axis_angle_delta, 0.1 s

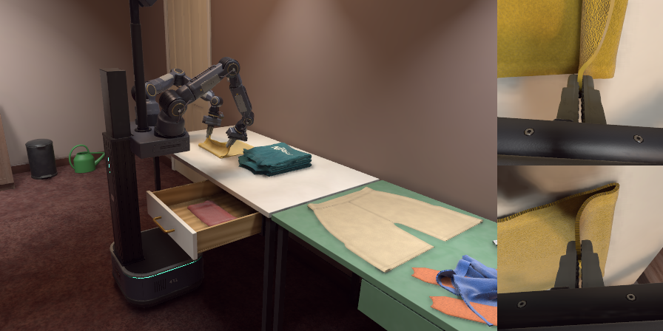R 439 -107 848, -23 54 -81, -96 0 27, 3. L 441 139 849, -27 0 -96, -96 1 27, 3. Base. Camera -693 -1946 1491, 54 77 -33, 82 -56 2

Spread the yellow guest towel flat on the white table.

right position: 1.9 0.0 -1.1; rotation: 0.03 0.99 -0.15 3.7; gripper: 0.0
left position: 1.8 0.0 -1.1; rotation: 0.05 1.00 -0.01 3.6; gripper: 0.0
base: 0.0 0.0 0.0
